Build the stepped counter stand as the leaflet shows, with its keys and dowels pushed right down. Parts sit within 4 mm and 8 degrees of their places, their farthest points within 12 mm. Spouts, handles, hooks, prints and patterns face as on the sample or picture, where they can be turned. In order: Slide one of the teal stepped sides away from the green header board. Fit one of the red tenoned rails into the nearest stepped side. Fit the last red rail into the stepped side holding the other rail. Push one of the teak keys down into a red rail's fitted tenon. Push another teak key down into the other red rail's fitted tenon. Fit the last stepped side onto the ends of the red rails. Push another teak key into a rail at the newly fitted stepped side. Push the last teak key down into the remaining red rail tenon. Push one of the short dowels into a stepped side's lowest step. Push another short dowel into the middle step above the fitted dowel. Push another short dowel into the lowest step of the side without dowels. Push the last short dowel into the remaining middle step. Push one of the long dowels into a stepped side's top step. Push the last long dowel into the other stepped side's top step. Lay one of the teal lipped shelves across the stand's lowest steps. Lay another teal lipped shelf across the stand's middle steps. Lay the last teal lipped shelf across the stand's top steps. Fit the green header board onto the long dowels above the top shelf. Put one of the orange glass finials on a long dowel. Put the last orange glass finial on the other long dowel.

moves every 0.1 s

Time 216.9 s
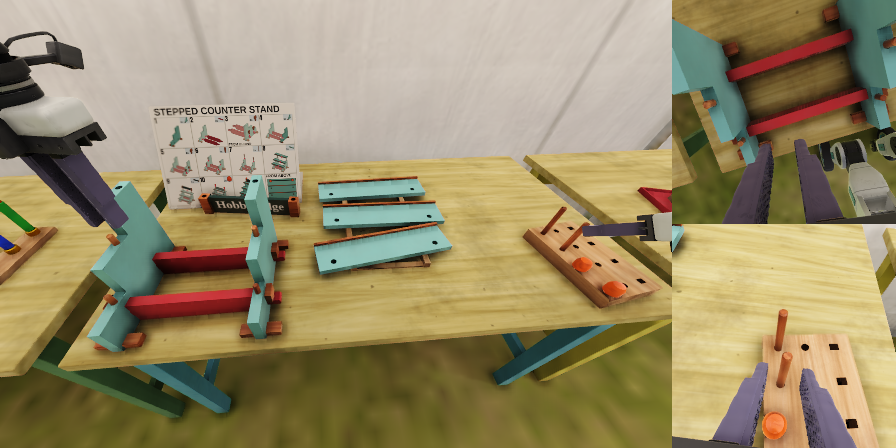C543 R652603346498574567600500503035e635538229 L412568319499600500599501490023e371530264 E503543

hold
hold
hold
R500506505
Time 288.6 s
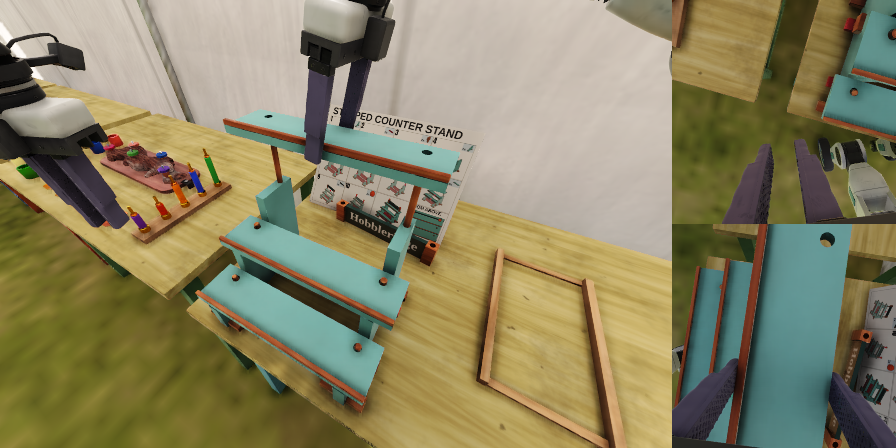C543 R498547340483598510550500586090e565505287 L412568319499600500599501490023e371530264 E503543

R500516500
R501518500
R500514500
R500511500
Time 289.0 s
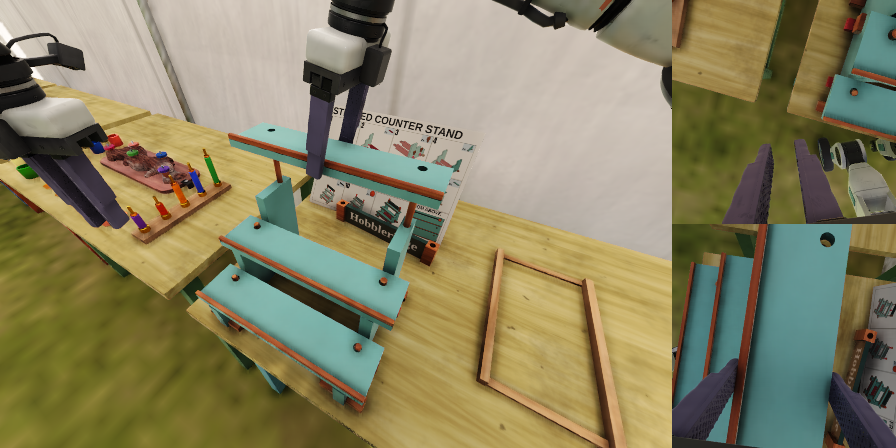C543 R498554340482598510550500586090e567508288 L412568319499600500599501490023e371530264 E503543

R500509500
hold
hold
hold
R500499499
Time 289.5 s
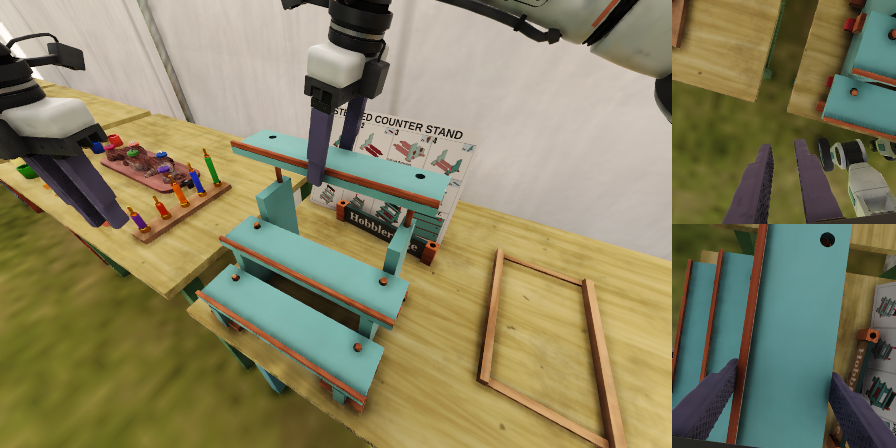C543 R498557340482598510550500586090e568509289 L412568319499600500599501490023e371530264 E503543

R500500499
R500506499
R500513499
R500518499
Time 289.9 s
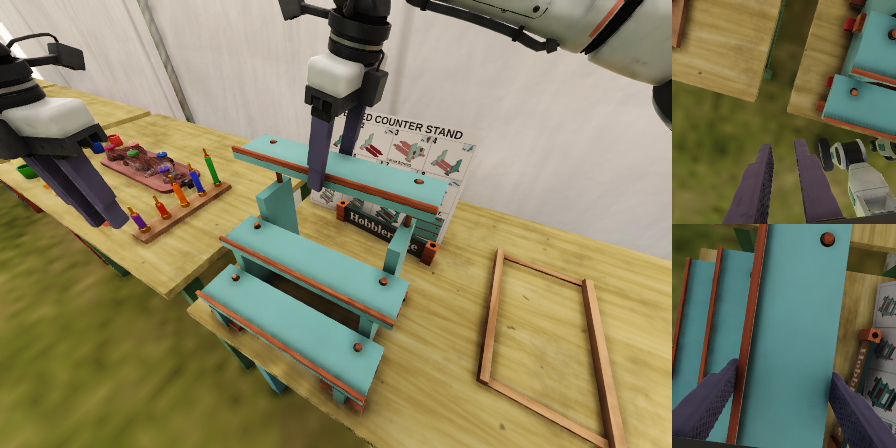C543 R498560340483598510550500586090e569511289 L412568319499600500599501490023e371530264 E503543

R500522499
R500525500
R500525500500499500500
R500524499e504507502
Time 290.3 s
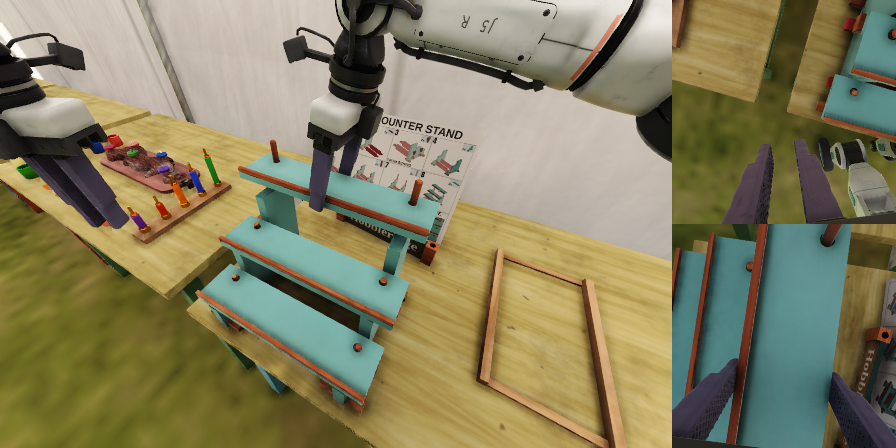C543 R498571339482598510550500587090e571516291 L412568319499600500599501490023e371530264 E503543

R500521500
R500516500
R501511500
R501505499
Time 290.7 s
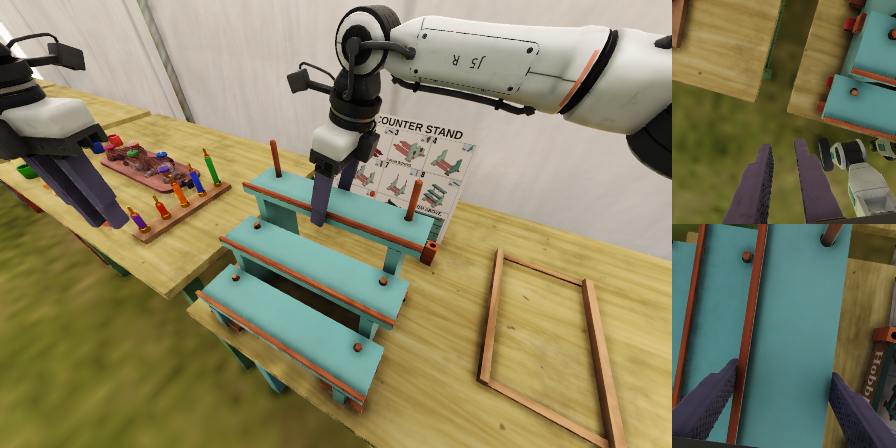C543 R498579340482598510550500587090e573518291 L412568319499600500599501490023e371530264 E503544

R500503499500500500500
hold
hold
R500501499
R500500500500500500519
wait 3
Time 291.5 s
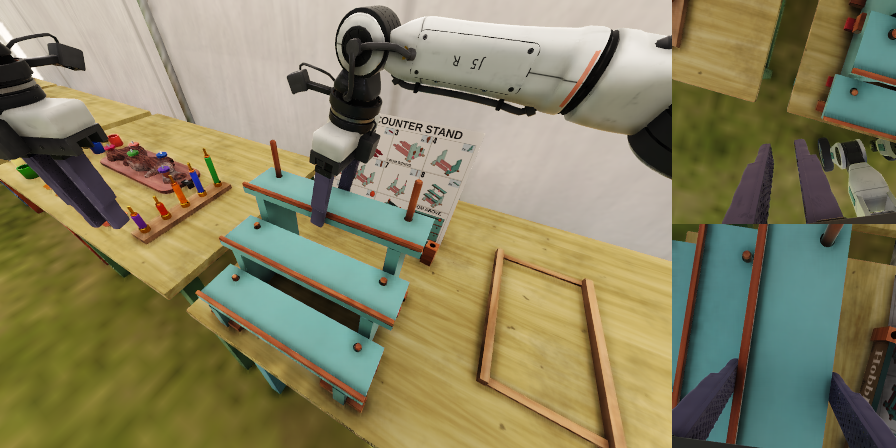C543 R498579340482598510550500587090e573518291 L412568319499600500599501490023e371530264 E503543

hold
hold
hold
hold
R500487499
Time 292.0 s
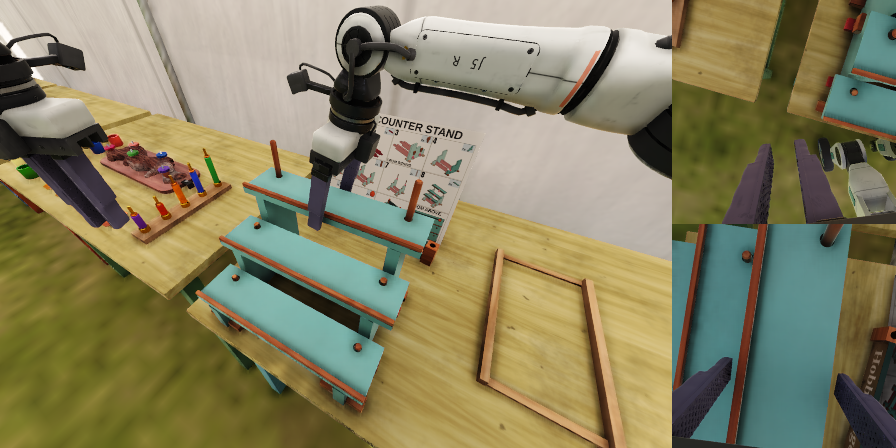C543 R498578339483598510550500587109e573518291 L412568319499600500599501490023e371530264 E503543

R501476500
R504473503500501501500
R509477509500502501460
R521483520501503502460
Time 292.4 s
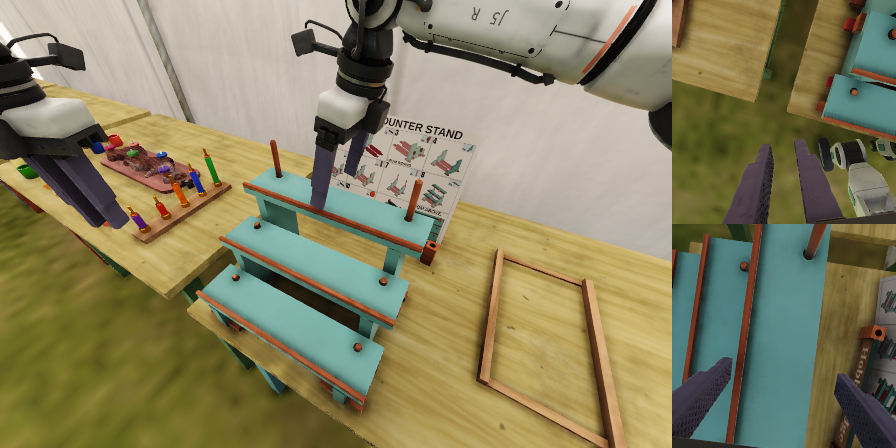C543 R501567342481598511551500586109e572514290 L412568319499600500599501490023e371530264 E503543

R531491530503504504460
R538502534503505505500
R539512533503505504500
R535525527503505503460
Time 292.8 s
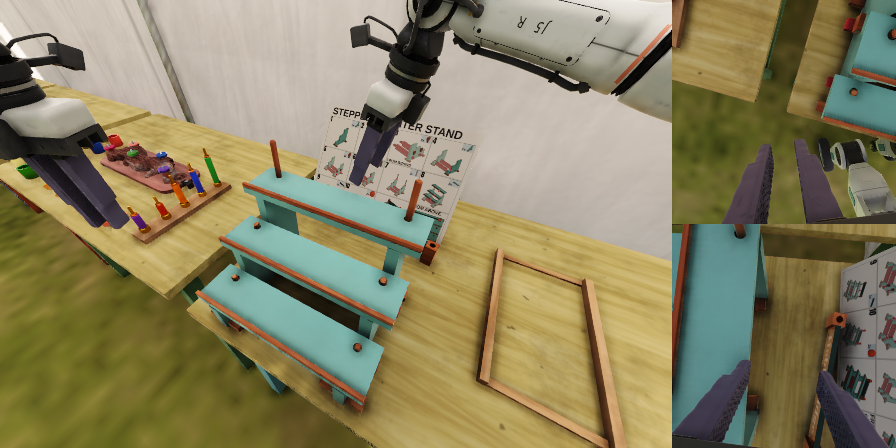C543 R518569356476596517558500582062e581518289 L412568319499600500599501490023e371530264 E503543

R531536522502504503476
R528543516502503502500
R526546513502503501500
R524547511501502501500
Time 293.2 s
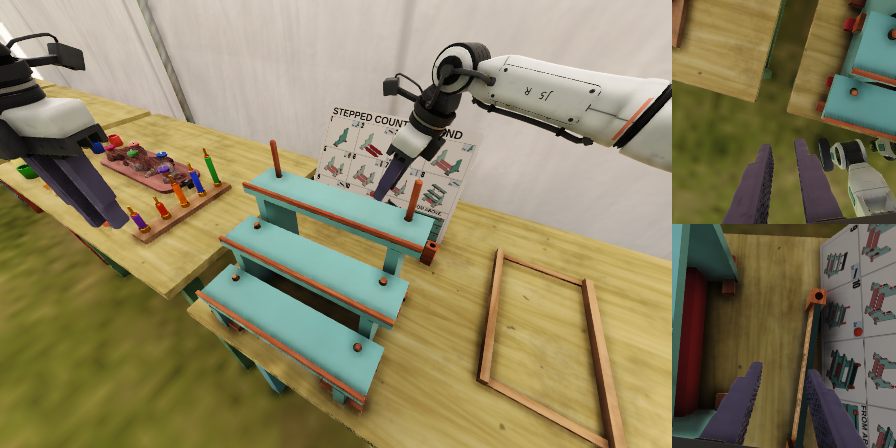C543 R530589363474594520561500579046e590528288 L412568319499600500599501490023e371530264 E503543

R523547510501501501500
R523548510501501501500
R522546508
R518537506
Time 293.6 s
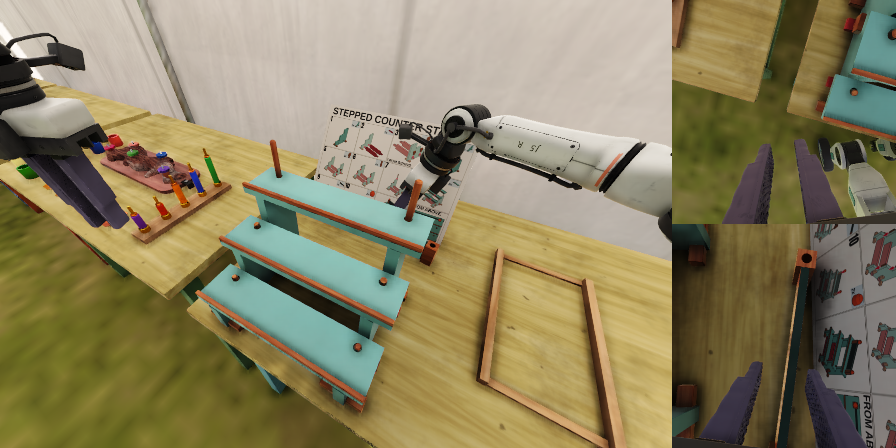C543 R540609366473594521562500578046e594539287 L412568319499600500599501490023e371530264 E503543

R512526504
R506514502
hold
hold
hold
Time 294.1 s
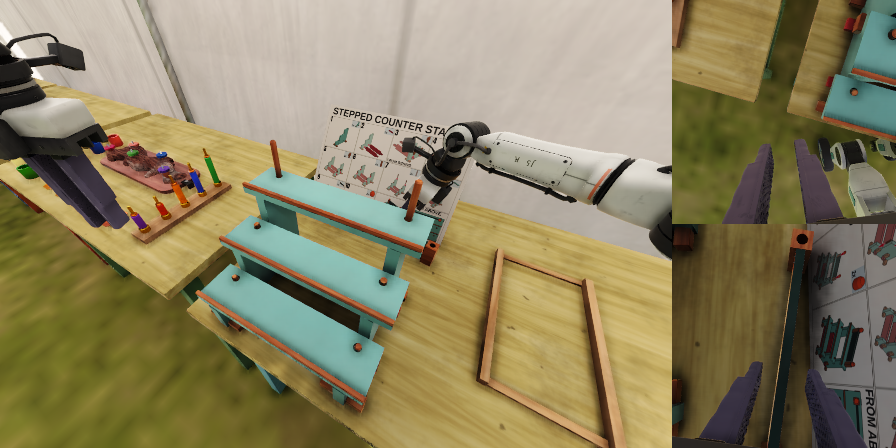C543 R542614367473594521562500578046e595543287 L412568319499600500599501490023e371530264 E503543

hold
R500509501
R500519501
R500527500e496509502
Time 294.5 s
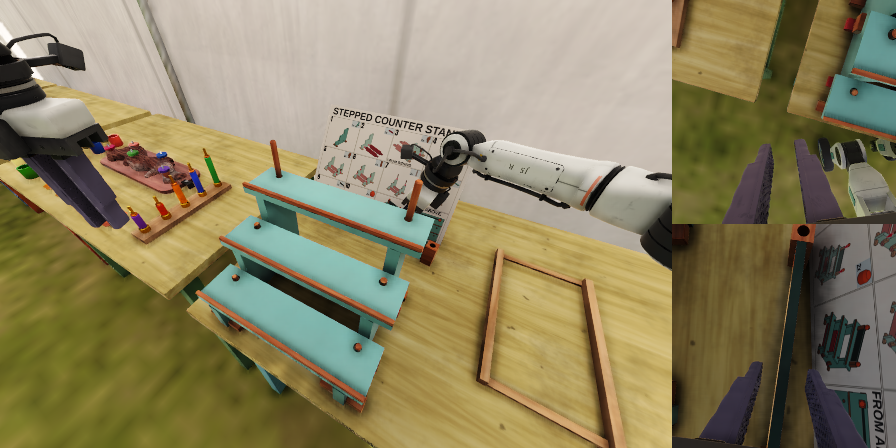C543 R542619367473594521562500578046e594545287 L412568319499600500599501490023e371530264 E503543

R500529500
R499525500
R500518500
R500509500
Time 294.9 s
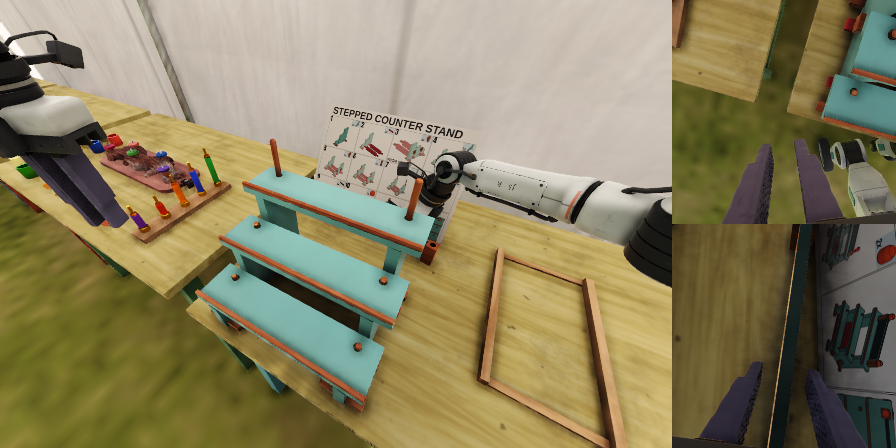C543 R542629367473594521562500578046e593549287 L412567319499600500599501490023e371530264 E503543

hold
R500500500
R500500500500500500460
R500500500500500500460
R500500500500500500460
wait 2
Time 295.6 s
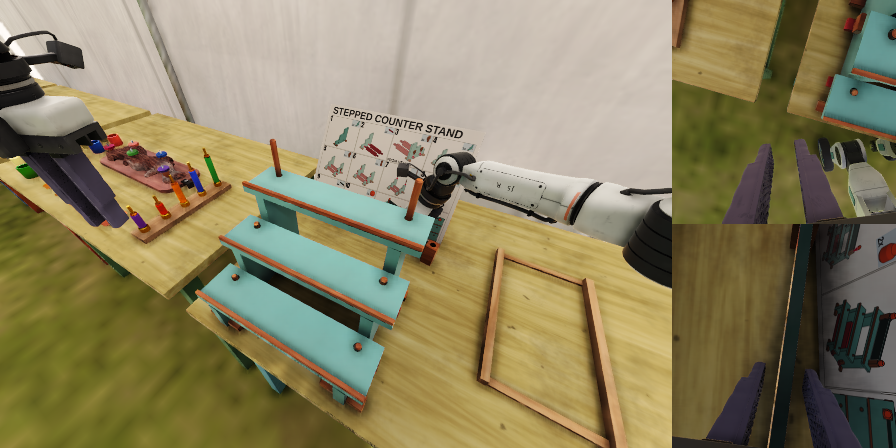C543 R542629367473594521562500578029e592549288 L412567319499600500599501490023e371530264 E503543

R500500500500500500471
hold
hold
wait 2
R500489500
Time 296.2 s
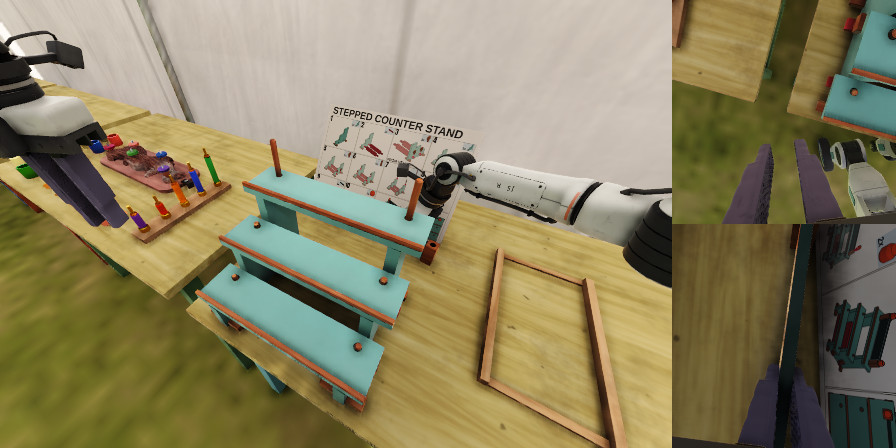C543 R542629367473594521562500578012e593549287 L412567319499600500599501490023e371530264 E503543

R499478499
R494467496
R490461492
R487455490
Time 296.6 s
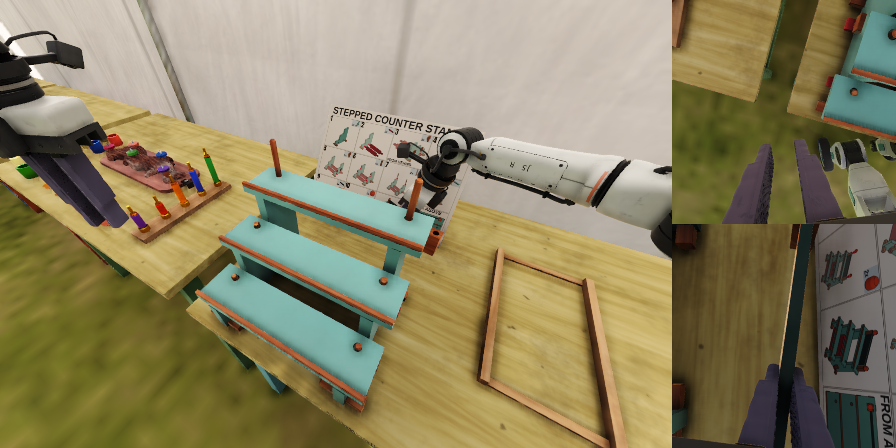C543 R539614365474594521562500578012e595542287 L412567319499600500599501490023e371530264 E503543

R486453490500499501500
R487452491500498501500
R489451492500498500500
R490450493500498500500
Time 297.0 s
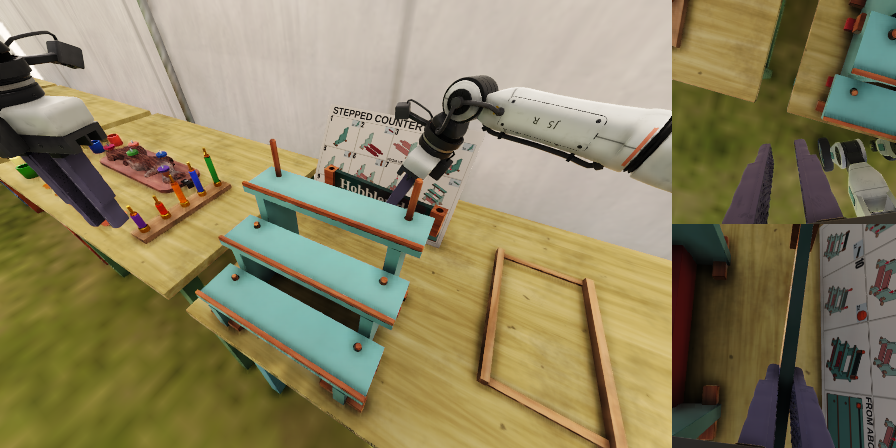C543 R534593361473594521560500580012e596532286 L412567319499600500599501490023e371530264 E503543

R491449495500498500500
R493449496500498500500
R492450495500497501500
R491450494500497501500
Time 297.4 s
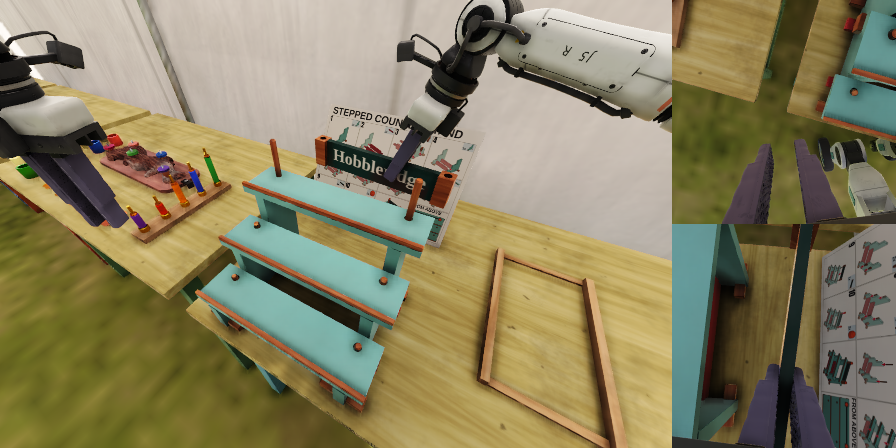C543 R530571359472594519557500582012e592523286 L412567319499600500599501490023e371530264 E503543

R489451492500497500500e488474498
R485453488500497500500
R481457483500497500500
R475463478500497500500
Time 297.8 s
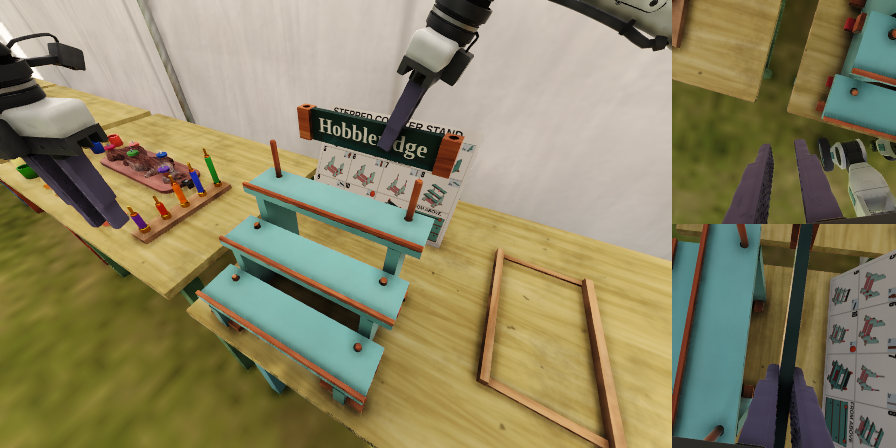C543 R523551353471594518553500585012e587513285 L412568319499600500599501490023e371530264 E503543

R471469474500497500500
R470478472500497501500
R472487473500498501500
R482499481
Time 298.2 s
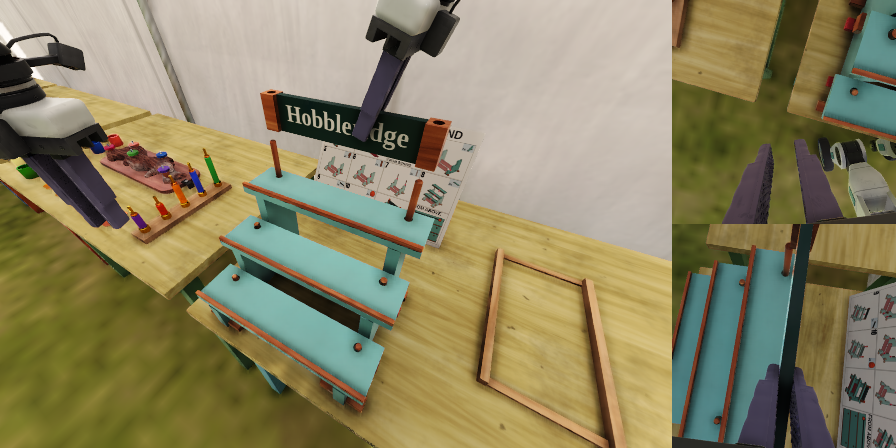C543 R510543342471594517551500586012e583506284 L412568319499600500599501490023e371530264 E503543

R491506490500499500500
R497506497
hold
R500500500500500501500
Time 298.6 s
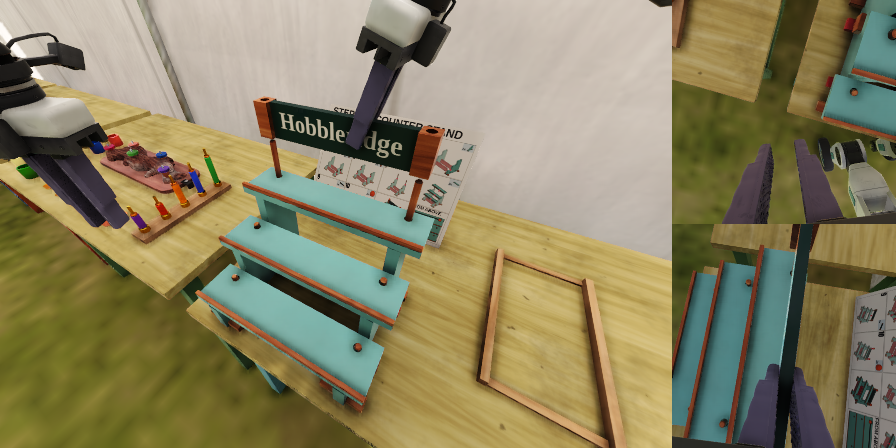C543 R509545340471594517550500587012e583507284 L412568319499600500599501490023e371530264 E503543

R500499500
R500500500
R500504501
R501510501
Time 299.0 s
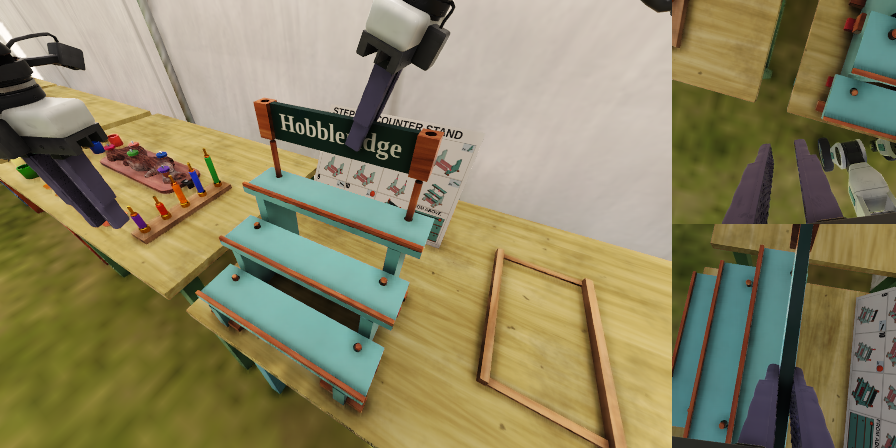C543 R509547340470594517550500587012e584507284 L412568319499600500599501490023e371530264 E503543

R501511500
R500510499
hold
R500501500
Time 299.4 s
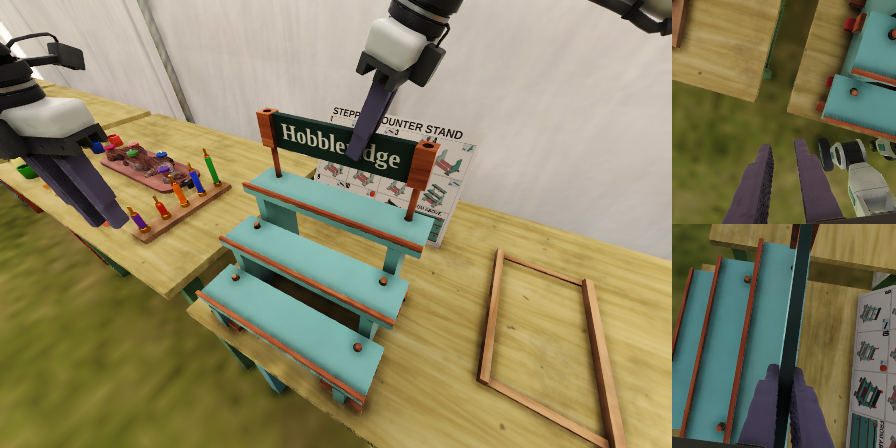C543 R509550340471594517550500587012e585509284 L412568319499600500599501490023e371530264 E503543

hold
hold
R500507499
R500516499
R500523500
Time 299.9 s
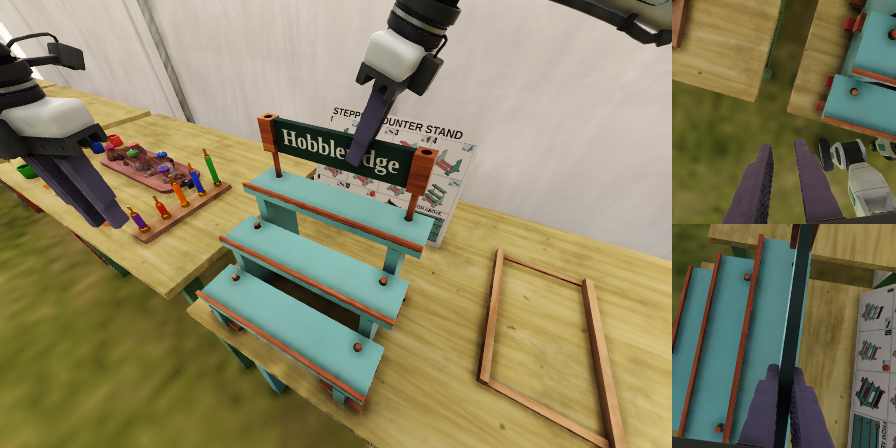C543 R509554340471594517550500587012e586511285 L412568319499600500599501490023e371530264 E503543

R500526501
R500527500
R500525499
R500520499
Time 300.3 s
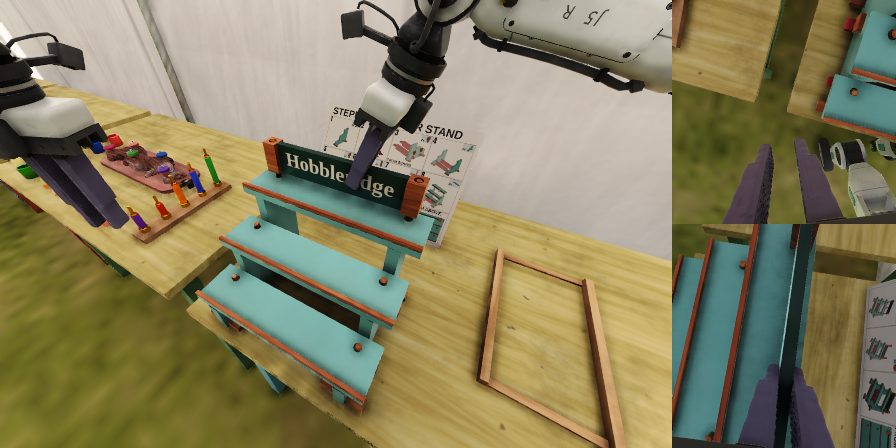C543 R509566340471594517550500587012e589516286 L412568319499600500599501490023e371530264 E503543

R501514500e503503500
R500507500
R500504500
hold
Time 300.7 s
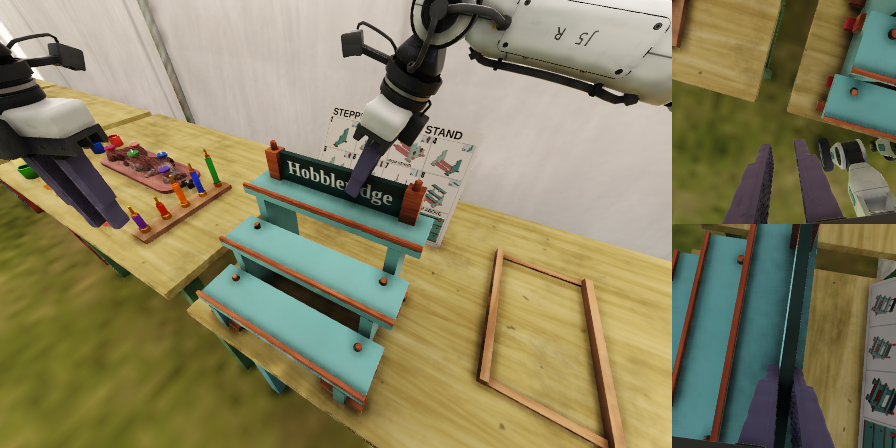C543 R509568340471594517550500587012e589517286 L412568319499600500599501490023e371530264 E503543

hold
R500502500
R500500500500500500519
hold
hold
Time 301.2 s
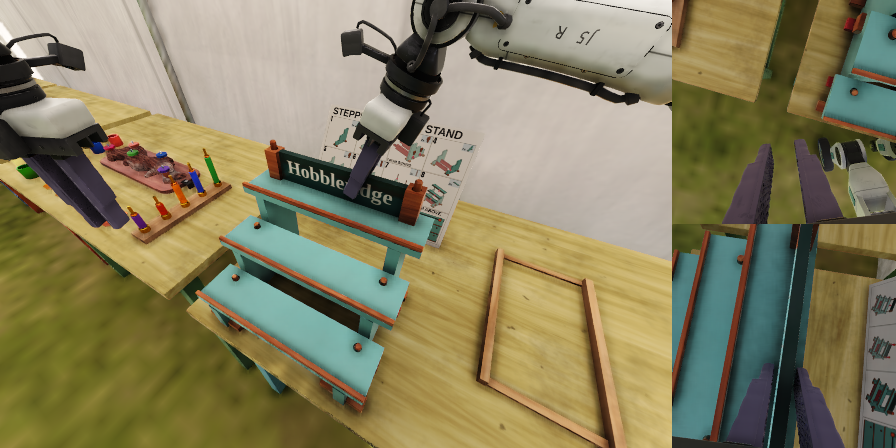C543 R509568340471594517550500587031e589517286 L412568319499600500599501490023e371530264 E503543

hold
hold
hold
R500487500 L512501499
R500475500 L525501498
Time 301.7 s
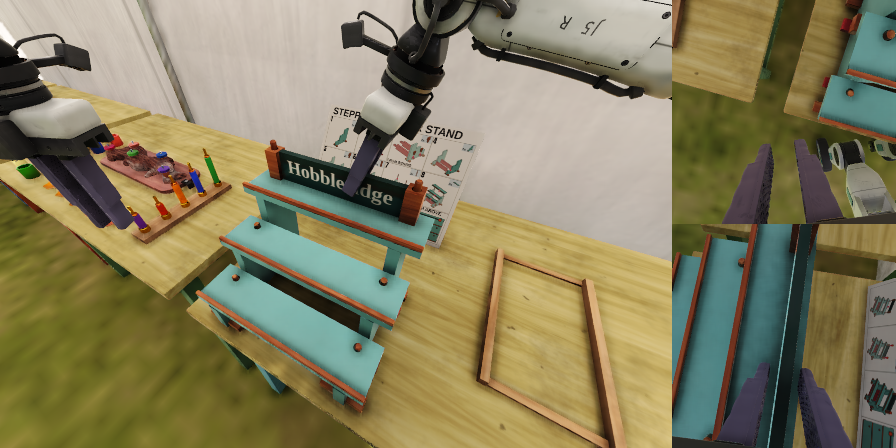C543 R509565340470594517550500587031e589516285 L416568318499600500599501490023e372530265 E503543

R501468500500500501500 L535495498e511488515
R505468500500500502517 L537486499e514475514
R518474502502501504500 L528479499e513473510
R533482503505503507500 L516478499e510479505
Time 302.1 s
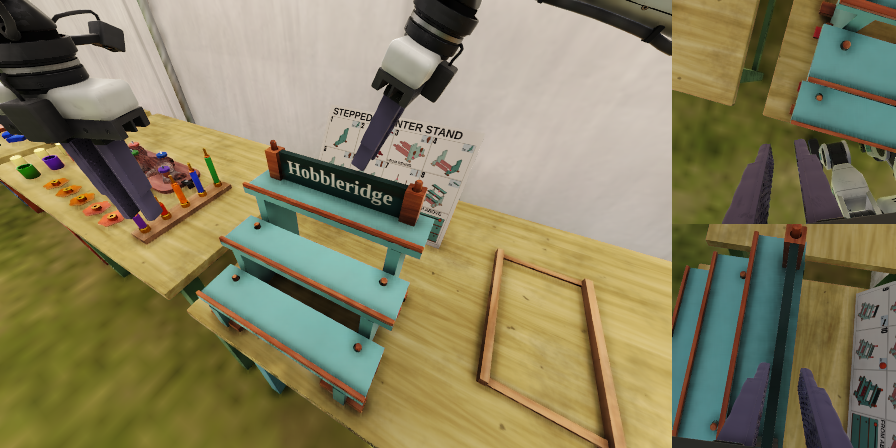C543 R514553341466592520551500586041e591512283 L429562318499600500599501490023e377522270 E503543

R544489504506504510500 L507486499e505488501
R550494503506504511500
R551501501506504511500
R551507499506504510500
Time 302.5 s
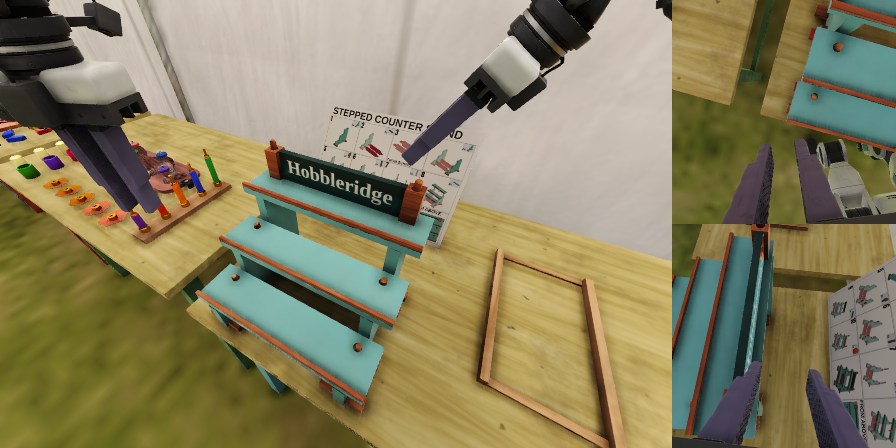C543 R536551341454583531556500583048e612519270 L430559317499600500599501490023e378518271 E503543

R550512498506503509500
R549516497506503508500
R548520496505503507500e529520457
R546523495504503506500
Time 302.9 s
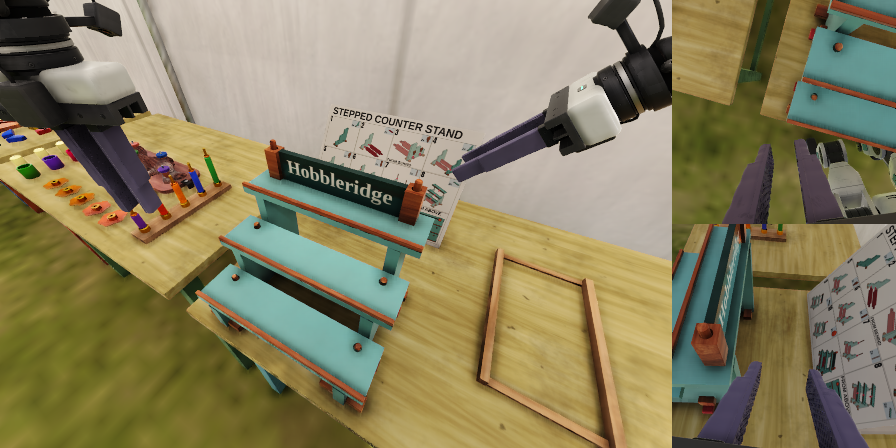C543 R557558339446574541560500580048e628530252 L430559318499600500599501490023e378518271 E503543

R545526494504502506500
R545528493503502505500
R545528492503502504500
R544528492503501503500
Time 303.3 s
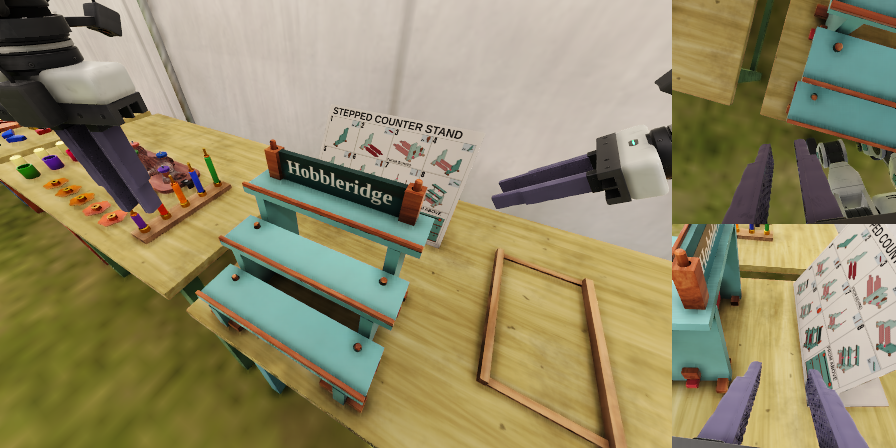C543 R577570335442567546563500578048e634538234 L430559318499600500599501490023e378518271 E503543

R544529492502501503500
R544530492501501502500
R544530491501501502500
R544530490502501501500
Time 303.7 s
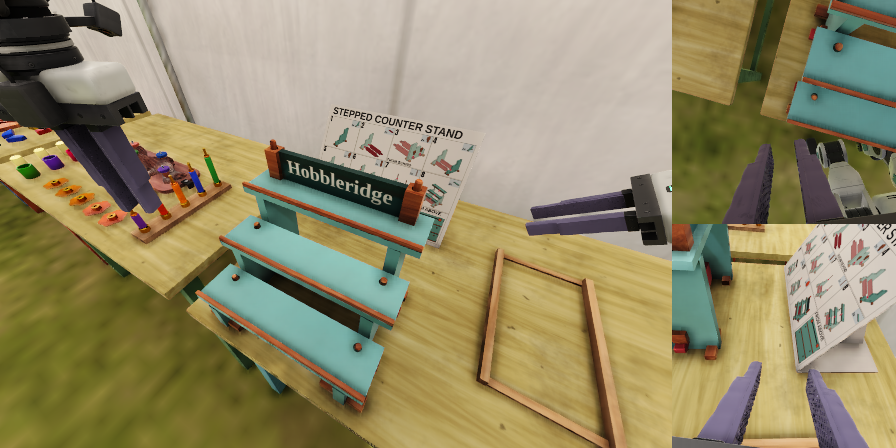C543 R596583331440563549564501577048e636540224 L430559318499600500599501490023e378518271 E503543

R544529490501501501500
R544529490501500501500
R544529490
R544529490
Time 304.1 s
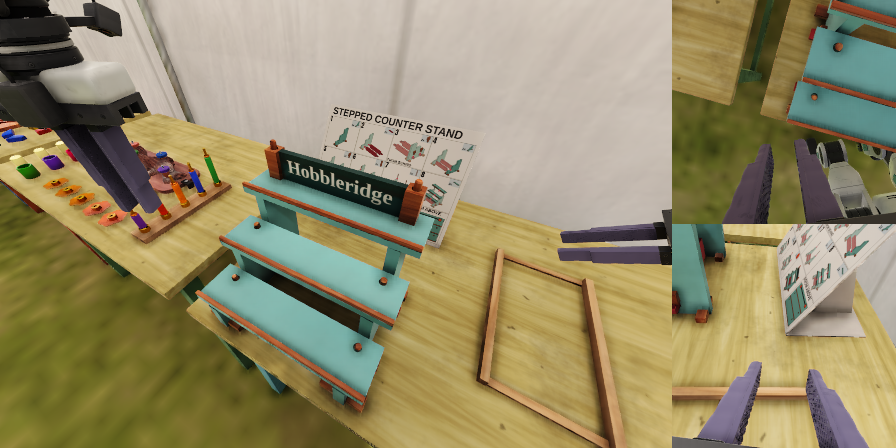C543 R616596327439562550564500577048e636541221 L430559318499600500599501490023e378518271 E503543

R544529489500501500500
R542527488
R533522490
R523516493
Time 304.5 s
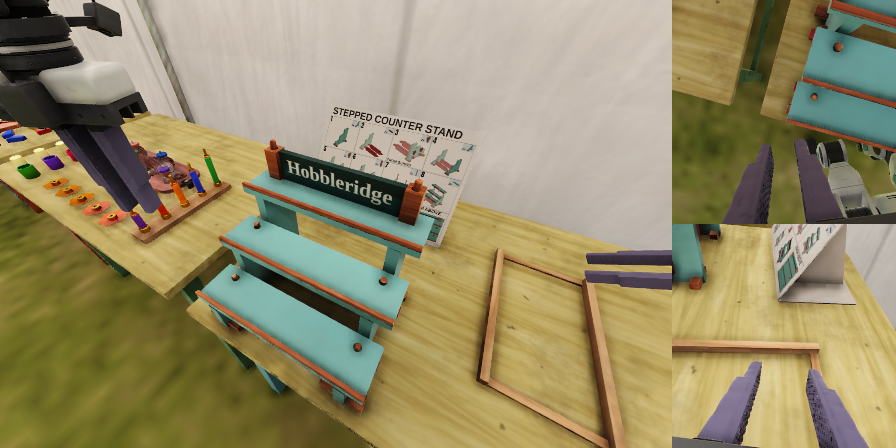C543 R632607322439561551565500576048e636544225 L430559318499600500599501490023e378518271 E503543

R512509496
hold
hold
hold
B499500499
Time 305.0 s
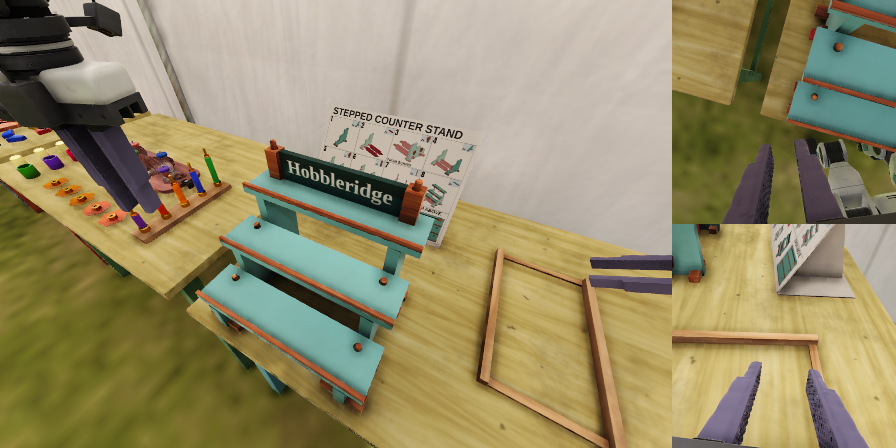C543 R634608321440562551565500576048e636545226 L430559318499600500599501490023e378518271 E503543

B491500492
B477500479
R501499498501500500500 B462501465
R502498496 L501498497 B451502455
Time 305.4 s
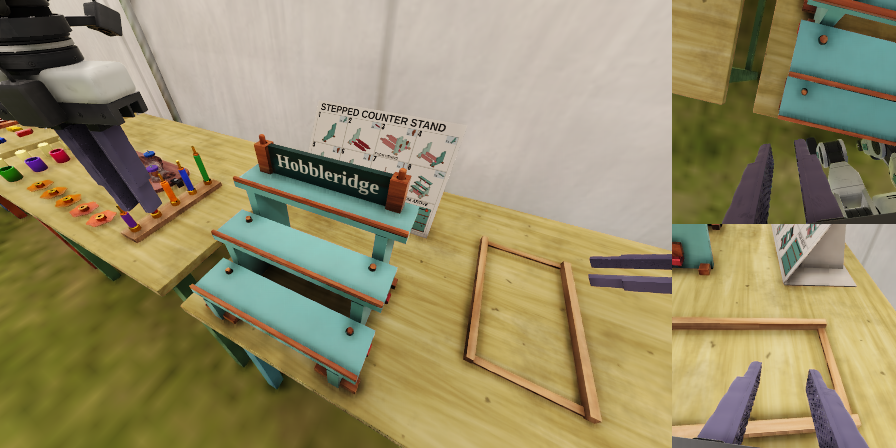C544 R634608321440562551564500576048e636545226 L430559317499600500599501490023e378518270 E503544

L501499499 B445503451
B447502452
R500500500 B454502458
R500501501 B466501469
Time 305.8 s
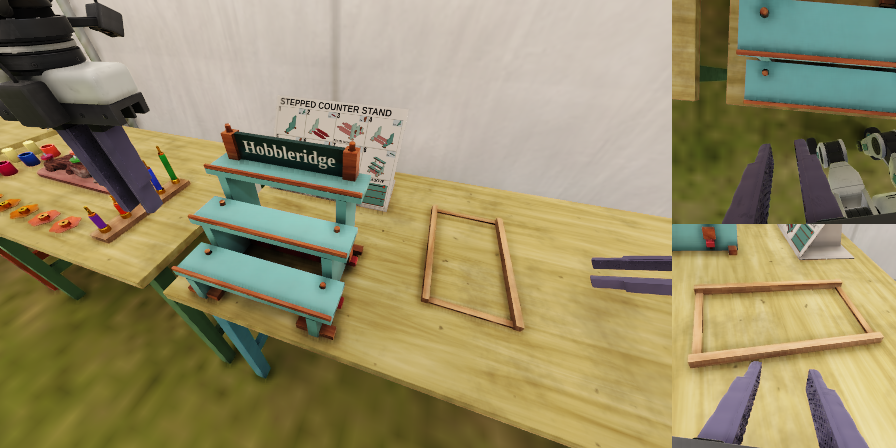C543 R634608321440561551565500576048e636545226 L430559318499600500599501490023e378518271 E503543

R499501502 L499501502 B482501483
R498501503 B496500492
L498502502 B505500487
L499501501 B508500472
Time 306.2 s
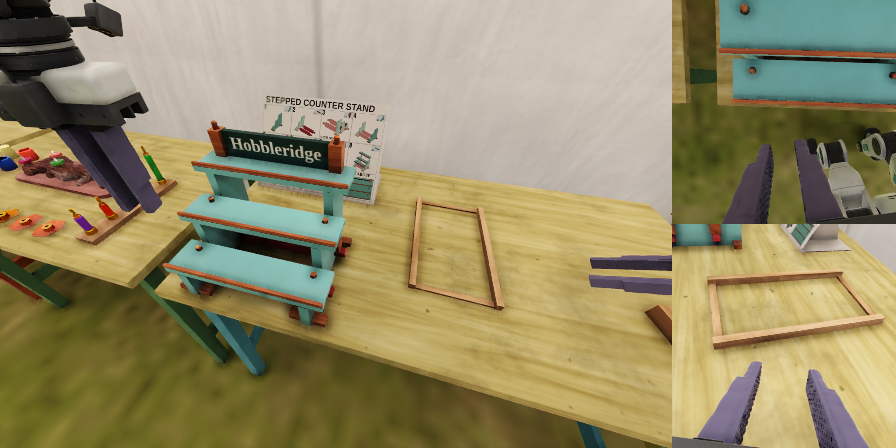C543 R634608321440561551565500576048e636545226 L430559318499600500599501490023e378518270 E503543

R502500499 L502499500 B510500457
B512499445
R501500499 L501500501 B514499436
B515499430
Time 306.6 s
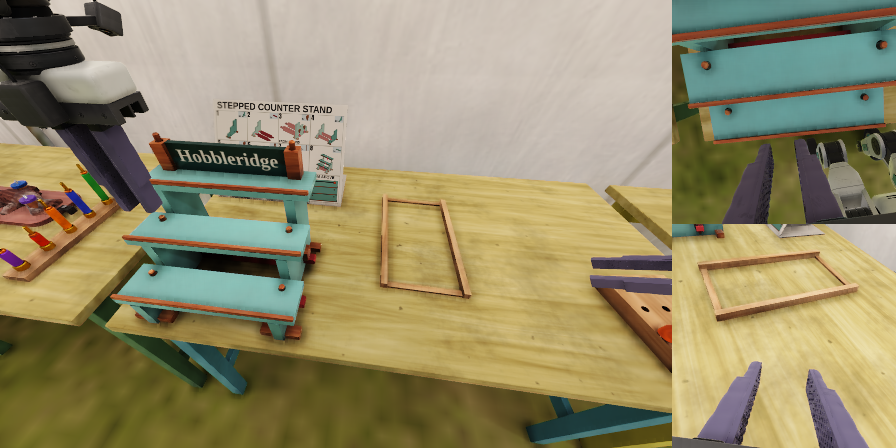C543 R634608321440562551565500576048e636545226 L430559318499600500599501490023e379518271 E503543

B515499429
B514499430
L501500500 B514499435
B513499443
